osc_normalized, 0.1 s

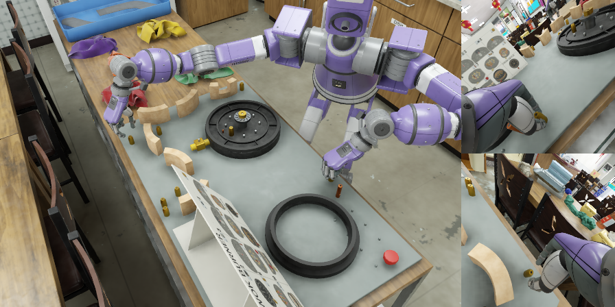R 577 -599 78, -20 5 -98, 95 -25 -21, 18, tips 15 24 125, 16 69 126, 7 43 74, -10 40 66. L 468 94 43, 0 0 -100, -68 74 0, 3, tips 15 -34 124, 16 -60 125, 6 -44 68, -10 -40 60. Base. Camera 1280 175 967, -61 -32 -73, -43 90 -4

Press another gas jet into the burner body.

[0.000, 0.000, 0.000, 0.000, 0.000, 0.000, 0.63, 0.000, 0.000, 0.000, 0.000, 0.000, 0.000, 0.000, 0.000, 0.000, 0.000, 0.000, 0.000, -0.026, -0.093, 0.054, 0.000, 0.000, 0.000, 1.00, 0.000, 0.000, 0.000, 0.000, 0.000, 0.000, 0.000, 0.000, 0.000, 0.000, 0.000, 0.000, 0.000, 0.000, 0.000]
